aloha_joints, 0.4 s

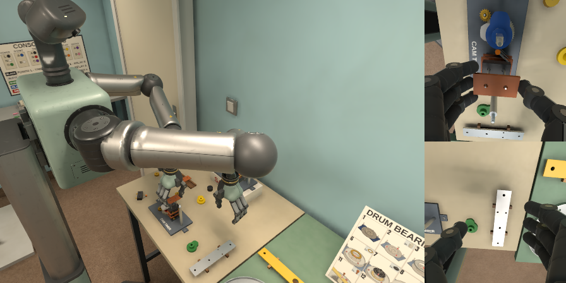R joints 99 54 -122 116 -65 -6 -131, 438 -290 189, 0 0 -100, 17 -99 0, 73, tips 0 -46 145, 23 45 147, 0 44 147, -23 45 146. L joints 82 0 -114 104 -69 -12 14, 336 -48 129, -3 0 -100, 100 0 -3, 54, tips 0 38 145, 23 -29 146, 0 -34 146, -23 -30 146. Torso joints 940. Base. Camera -56 -811 939, 53 66 -53, 78 -62 0
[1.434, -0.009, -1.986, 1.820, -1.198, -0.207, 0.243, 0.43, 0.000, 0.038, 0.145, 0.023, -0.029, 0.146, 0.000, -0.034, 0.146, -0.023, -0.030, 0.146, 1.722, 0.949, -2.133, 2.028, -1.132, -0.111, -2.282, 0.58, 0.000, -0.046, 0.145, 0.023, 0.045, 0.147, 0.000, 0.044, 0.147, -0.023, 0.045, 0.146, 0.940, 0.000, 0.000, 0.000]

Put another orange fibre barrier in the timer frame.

[1.368, -0.019, -2.038, 1.743, -1.144, -0.250, 0.179, 0.31, 0.000, 0.033, 0.144, 0.023, -0.029, 0.146, 0.000, -0.029, 0.146, -0.023, -0.030, 0.146, 1.722, 0.949, -2.133, 2.028, -1.132, -0.111, -2.281, 0.58, 0.000, -0.046, 0.145, 0.023, 0.045, 0.147, 0.000, 0.045, 0.147, -0.023, 0.045, 0.146, 0.940, 0.000, 0.000, 0.000]
